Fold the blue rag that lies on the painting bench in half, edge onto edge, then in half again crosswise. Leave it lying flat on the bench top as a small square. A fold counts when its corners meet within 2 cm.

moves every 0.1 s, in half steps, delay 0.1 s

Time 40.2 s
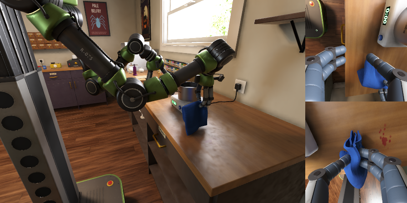C522 R554560404500600503521503402010t500484645i512512646m488511646e478537371 L507548434517598505594482528038t500528645i512473647m488473646e418550453

R496488515507500501500
R496494506
hold
hold
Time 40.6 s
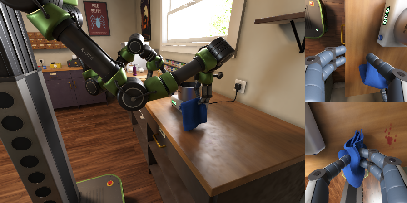C522 R553559406499600506521507402010t500484645i512512646m488510646e479536372 L507548434517598505594482528038t500528645i512473647m488473646e418550453

hold
hold
R498500501
hold
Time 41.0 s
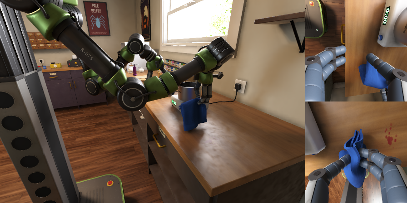C522 R553559406499600507521507403010t500484645i512512646m488510646e478536372 L507548434517598505594482528038t500528645i512473647m488473646e418550453

hold
hold
R500502489508500503500
R502504475518500505500
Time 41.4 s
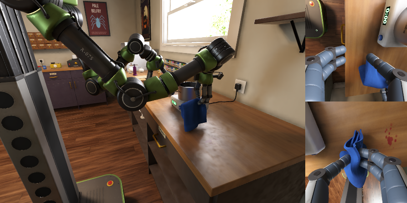C522 R553559406499600507521507403010t500484645i512512646m488510646e478536372 L507548434517598505594482528038t500528645i512473647m488473646e418550453

R507510456529500507500
R511514439535502507500
R513520425538502508500
R516524415535500507500
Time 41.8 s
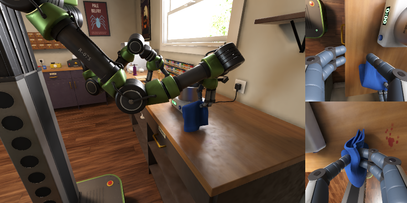C522 R555561400495598521520521404010t500484645i512512645m488510646e479537367 L507548434517598505594482528038t500528645i512473647m488473646e418550453

R517528412529500507500m500494498
R517532412524500505500
R517540414519500505500
R516544417517500504500
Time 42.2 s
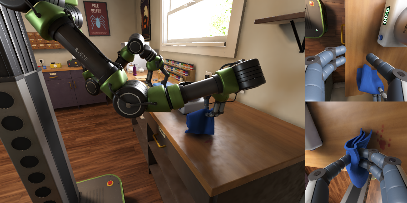C522 R558565387492593536519537409010t500484645i512512645m488510646e480536358 L507548434517598505594482528038t500528645i512473647m488473646e418550453

R515550419516500502500
R513554423514500503500
R513558425513500501500
R512560427512500502500
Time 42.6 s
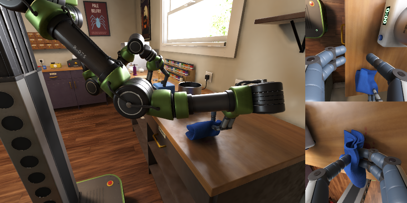C522 R560573374490589544519545413010t500484645i512512645m488510646e483532351 L507548434517598505594482528038t500528645i512473647m488473646e418550453

R514556431
R512548436505500502500
R509536444
R504524455
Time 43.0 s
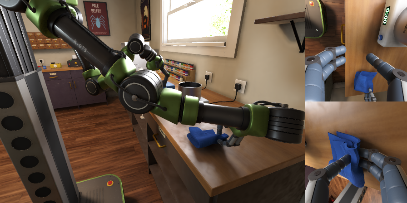C522 R563582364489587548518550415010t500484645i512512645m488510646e489525344 L507548434517598505594482528038t500528645i512473647m488473646e418550453

R501512471
R498504486499500498500
R498500494
hold
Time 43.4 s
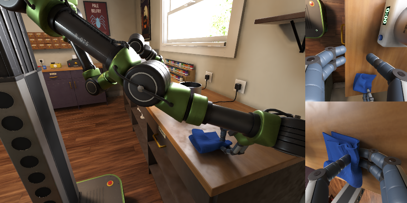C522 R564585359489587549518550415010t500484645i512512645m488510646e494518340 L507548434517598505594482528038t500528645i512473647m488473646e418550453

hold
R496496502
hold
R496500500500504500500
R497504497500506500500
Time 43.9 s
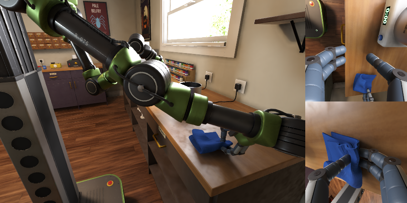C522 R564585359489587549518550415010t500484645i512512645m488510646e494518340 L507548434517598505594482528038t500528645i512473647m488473646e418550453

R498508490500510500500
R499508487500512500500
R497508484500516500500
R499506483500516500500
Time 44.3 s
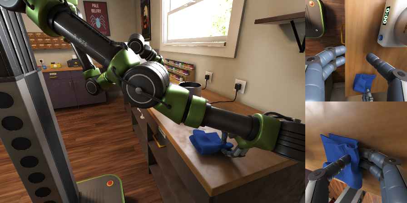C522 R564586357491587549514550415009t500484645i512512645m488510646e493519339 L507548434517598505594482528038t500528645i512473647m488473646e418550453

R499504483499514498500
R500500485499512498500
hold
hold
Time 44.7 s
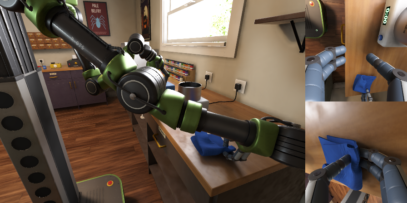C522 R565587354495587550508550414009t500484645i512512645m488510646e490522338 L507548434517598505594482528038t500528645i512473647m488473646e418550453

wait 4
R496496502
R496494502
hold
hold
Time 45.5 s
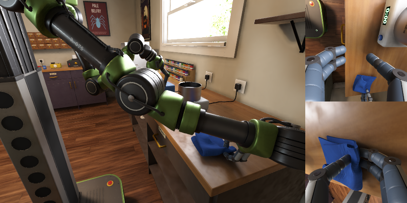C522 R565587354496587550507550414009t500484645i512512645m488510646e489523338 L507548434517598505594482528038t500528645i512473647m488473646e418550453

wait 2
Rt500506498i500498499m500496498
Rt500499500i500504501m500504500
Rt500492500i500512501m500513500
Rt500489501i500513501m500515500
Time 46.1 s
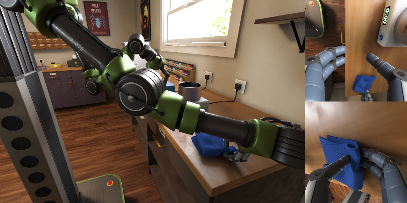C522 R565587354496587550507550414013t500483645i512514646m488512646e489523338 L507548434517598505594482528038t500528645i512473647m488473646e418550453

Rt500489501i500511500m500513500
Rt500494500i500506500m500507500
Rt500498500i500502500
hold
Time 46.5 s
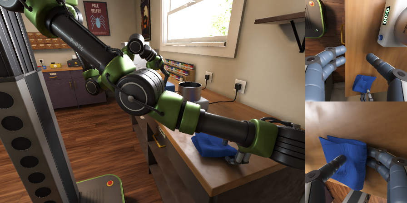C522 R565587354496587550507550414037t500472645i512526646m488526646e489523338 L507548434517598505594482528038t500528645i512473647m488473646e418550453

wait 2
R497478499494500501500
R497460499485500500500
R498444510473500498500
R496440526464500498500
R495442554459502496500
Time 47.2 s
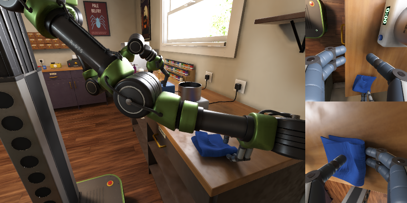C522 R565583354496590544507545411036t500472645i512526646m488526646e487526340 L507548434517598505594482528038t500528645i512473647m488473646e418550453

R495450580457502497500
R496466602459502496500
R498478612462502497500
R498492616466502497500
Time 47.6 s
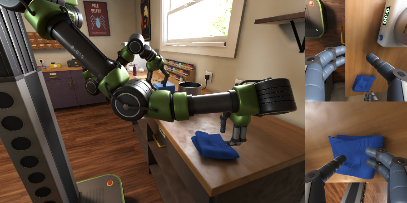C522 R565576363498597524507524403036t500472645i512526646m488526646e482533350 L507548434517598505594482528038t500528645i512473647m488473646e418550453

R500500616469502498500
R499510609475500498500
R500516600480500498500
R499518583
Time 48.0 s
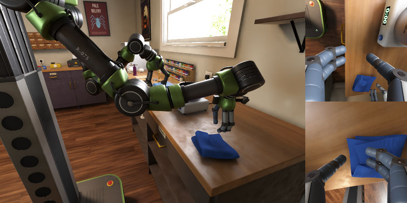C522 R565576380499600506506506400036t500472645i512526646m488526646e481535360 L507548434517598505594482528038t500528645i512473647m488473646e418550453

R499518564493500499500
R498514540
hold
R498502510
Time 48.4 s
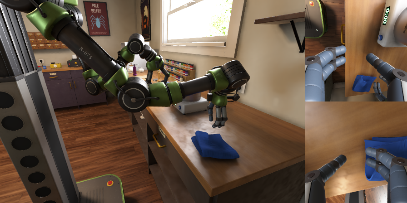C522 R566578391500600501506501400036t500472645i512526646m488526646e481535366 L507548434517598505594482528038t500528645i512473647m488473646e418550453

hold
hold
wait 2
R497502508497500499500
R496506515497498499500
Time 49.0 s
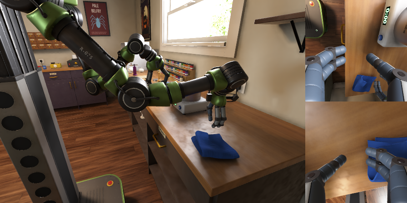C522 R566579392500600501506501400036t500472645i512526646m488526646e481535367 L507548434517598505594482528038t500528645i512473647m488473646e418550453

R496520521
R497532523
R499542518
R498546512
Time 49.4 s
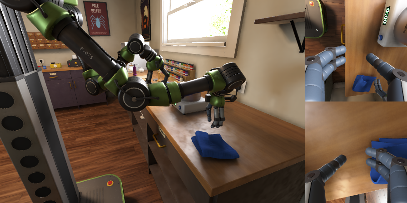C522 R565582395500600500507500400036t500472645i512526646m488526646e481535368 L507548434517598505594482528038t500528645i512473647m488473646e418550453

R498542505
R496534502
R496522500
R497512497
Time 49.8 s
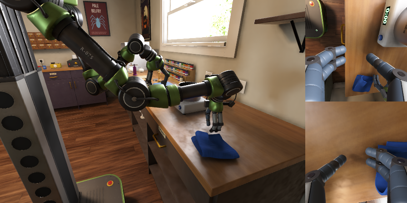C522 R566588396500600499507500400036t500472645i512526646m488526646e481535368 L507548434517598505594482528038t500528645i512473647m488473646e418550453

R499504492
R500500489
R498498486
R498498486
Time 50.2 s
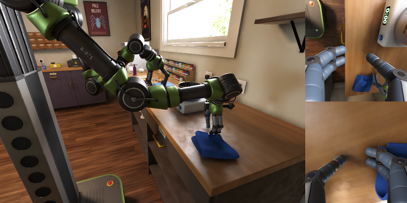C522 R566590395500600500507500400036t500472645i512526646m488526646e480535368 L507548434517598505594482528038t500528645i512473647m488473646e418550453

R498498486
R499498487
R500498489
R499498492
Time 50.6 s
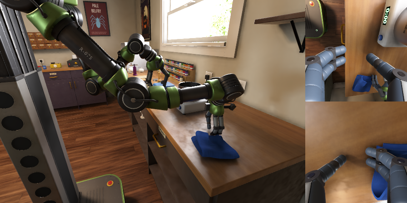C522 R566590393500600500507500400036t500472645i512526646m488526646e480535367 L507548434517598505594482528038t500528645i512473647m488473646e418550453

hold
hold
hold
hold
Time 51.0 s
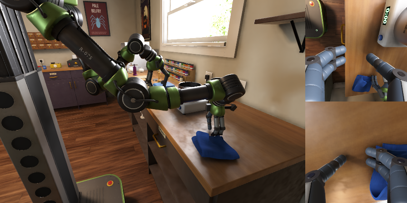C522 R566590391500600500507500400036t500472645i512526646m488526646e480535367 L507548434517598505594482528038t500528645i512473647m488473646e418550453

R495480504500502500500t500492500i500508500m500508500
R496462506500504500500
R496446500500514500500
R493442488500526500500
R490446476500536500500i500502500m500502500
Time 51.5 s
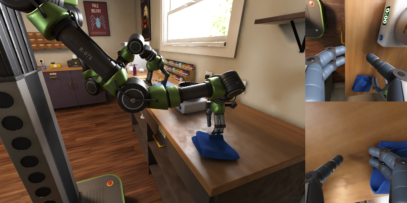C522 R566586392500600500505500400050t500466645i512533647m488533646e480536367 L507548434517598505594482528038t500528645i512473647m488473646e418550453

R488456466500544500500
R487466464500548500500
R488476462500550500500
R485484461500550500500
